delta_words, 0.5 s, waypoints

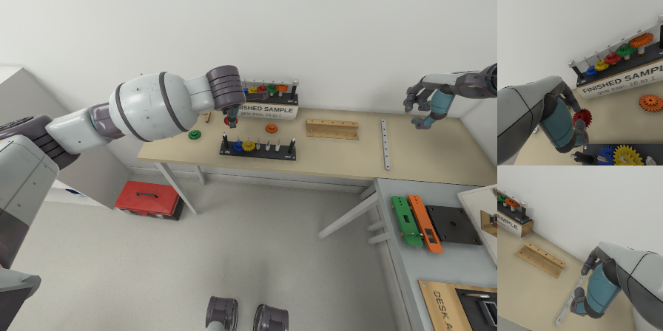R 475 380 412, 0 100 0, 10 0 99, 18, tips 24 31 134, 25 85 136, 9 54 93. L -69 485 515, -2 100 6, 27 6 -96, 10, tips 24 -36 134, 26 -77 136, 9 -55 83. Base. Camera 577, 0 84 54, 100 0 0

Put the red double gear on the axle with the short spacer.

R right 0 close 1t500500500i500500500m500500500 L right 33 up 32 near 66 cw 21 close 10t501488495i502512495m500500497 B501500500
